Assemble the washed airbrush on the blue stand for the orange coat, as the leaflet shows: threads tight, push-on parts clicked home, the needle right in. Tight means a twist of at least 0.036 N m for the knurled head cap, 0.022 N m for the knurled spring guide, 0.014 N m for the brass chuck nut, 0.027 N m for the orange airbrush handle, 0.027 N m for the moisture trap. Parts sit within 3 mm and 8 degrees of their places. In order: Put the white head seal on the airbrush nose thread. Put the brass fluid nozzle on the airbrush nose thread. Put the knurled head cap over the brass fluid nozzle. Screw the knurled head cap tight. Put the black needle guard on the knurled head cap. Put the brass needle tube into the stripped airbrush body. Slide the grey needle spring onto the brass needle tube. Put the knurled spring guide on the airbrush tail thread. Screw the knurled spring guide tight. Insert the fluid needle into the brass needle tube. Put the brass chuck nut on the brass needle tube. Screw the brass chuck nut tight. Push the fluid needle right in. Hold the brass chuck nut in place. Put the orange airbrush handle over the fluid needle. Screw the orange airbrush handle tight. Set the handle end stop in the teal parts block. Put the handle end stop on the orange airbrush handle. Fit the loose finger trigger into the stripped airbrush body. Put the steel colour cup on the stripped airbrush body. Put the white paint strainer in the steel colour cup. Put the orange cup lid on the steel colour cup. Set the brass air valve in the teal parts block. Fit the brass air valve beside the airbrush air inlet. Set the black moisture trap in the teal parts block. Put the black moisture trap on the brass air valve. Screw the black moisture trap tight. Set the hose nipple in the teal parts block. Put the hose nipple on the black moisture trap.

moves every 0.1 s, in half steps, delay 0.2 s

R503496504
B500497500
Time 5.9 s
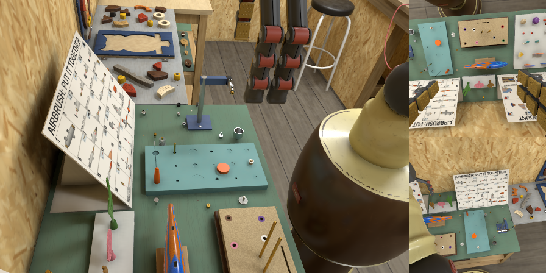C543 R521554345500600500511500401132e613486397

B499489500
B497477500
B495466499
B494456499
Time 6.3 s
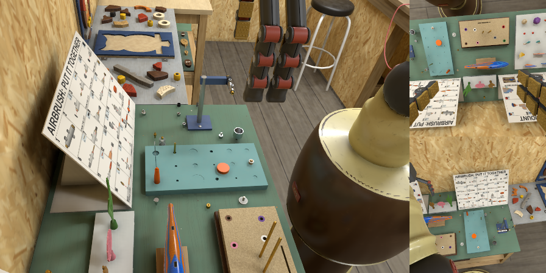C543 R521554347500600501511501401132e613486398

B493447499
B492440499
B491435499
B491433499
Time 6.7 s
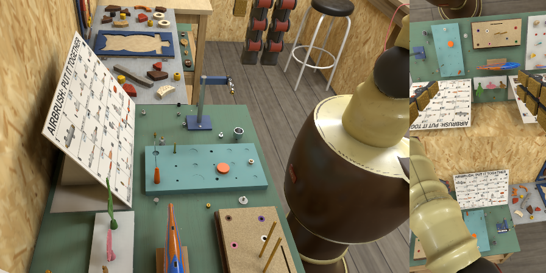C543 R521554368500600500510500401132e614486416

B491433499
B491435499
B492439499
R503498499 B493446499
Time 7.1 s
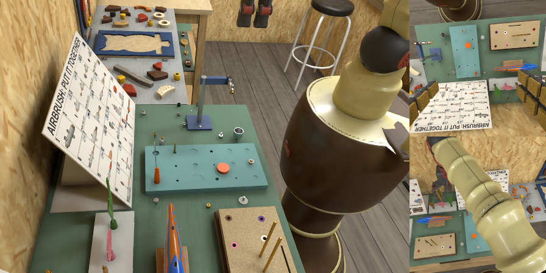C543 R522554395500600500510500401132e614486442

B494455499
B495465500
B497476500
B499488500
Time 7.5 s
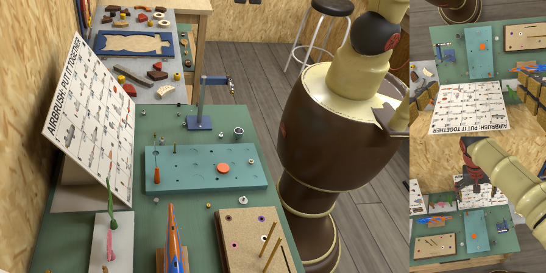C543 R523554416500600500510500400132e615486464

hold
hold
hold
hold
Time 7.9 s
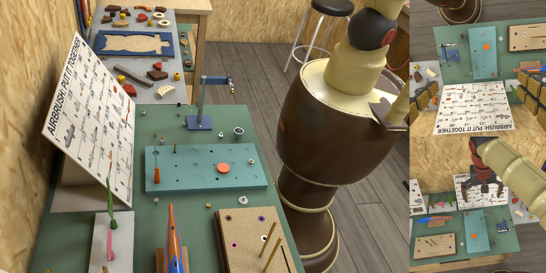C543 R523554420500600500510500400132e615486471

hold
hold
hold
hold
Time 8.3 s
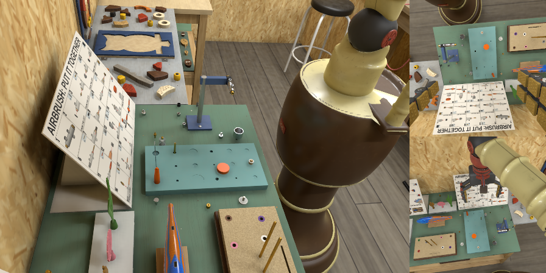C543 R523554420500600500510500400132e615486471

hold
hold
R510516507
R515536509
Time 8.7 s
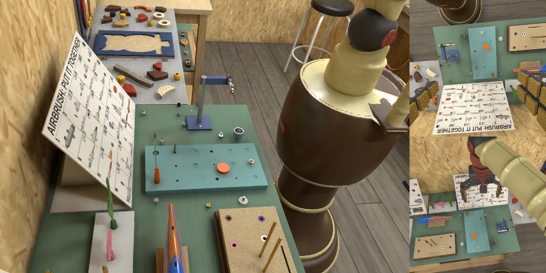C543 R523554420500600500510500400132e615486471

R525560514500498500500
R526572515
R532588517500496500500
R534592518
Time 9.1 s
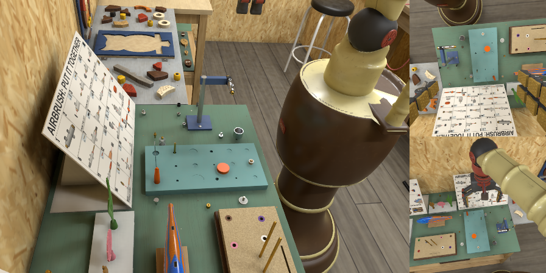C543 R526563421500600500511500401132e617486472

R535596519
R534594518499498502500
R534594518499496502500
R534592518
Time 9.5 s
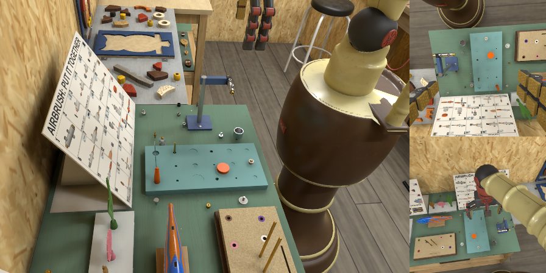C543 R532583425500600501512501401132e620486473

R532586517
R528578515498498499500
R525564514
R519550511500498500500
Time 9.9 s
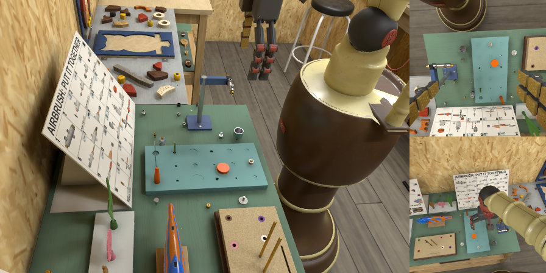C543 R538602427500600500514500401132e621488474

R514528509499498502500
hold
R503498504
hold
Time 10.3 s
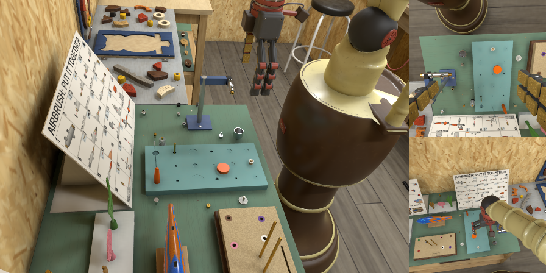C543 R541611429500600500515500401132e620489473

hold
hold
hold
R505494504
